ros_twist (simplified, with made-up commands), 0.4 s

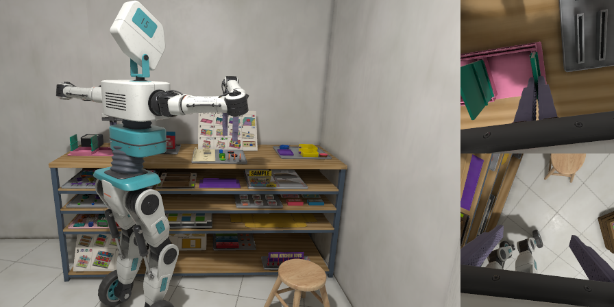R 348 -330 239, 0 0 -100, -48 -88 0, 128. L 235 561 104, -1 0 -100, 69 -72 -1, 5. Base. Camera -847 -1344 565, 74 62 -26, 65 -76 2

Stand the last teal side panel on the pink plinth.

right_twist: {linear: {x: 0.000, y: 0.000, z: 0.000}, angular: {x: 0.00, y: 0.00, z: 0.00}}
right_gripper: {position: 0.128}
left_twist: {linear: {x: 0.000, y: 0.000, z: -0.002}, angular: {x: 0.00, y: 0.00, z: 0.00}}
left_gripper: {position: 0.026}
cmd_vel: {linear: {x: 0.000, y: 0.000}, angular: {z: 0.000}}
